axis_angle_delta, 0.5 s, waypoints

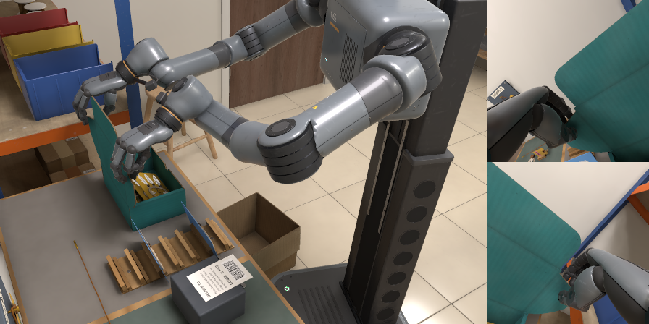R 712 -157 998, 34 5 -94, 93 15 34, 16, tips 17 30 124, 25 63 124, 6 63 124, -14 63 121. L 627 86 997, 30 18 -94, -81 -47 -35, 14, tips 17 -32 124, 25 -61 125, 6 -63 125, -13 -40 67. Base. Camera 567 981 1677, -18 -78 -60, -98 20 3

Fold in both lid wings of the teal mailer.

right position: 0.1 0.1 -1.1; rotation: 0.72 -0.33 -0.61 0.4; gripper: 0.2; thumb: 0.0 0.6 0.0; index: 0.0 -0.7 0.0; middle: 0.0 -0.9 0.0; ring: 0.0 -0.5 -0.1
left position: 0.1 0.0 -1.1; rotation: -0.75 -0.35 0.55 0.4; gripper: 0.4; thumb: 0.0 -0.3 -0.1; index: -0.1 0.8 0.0; middle: 0.0 0.8 0.0; ring: 0.0 0.0 0.0
base: 0.0 0.0 0.0
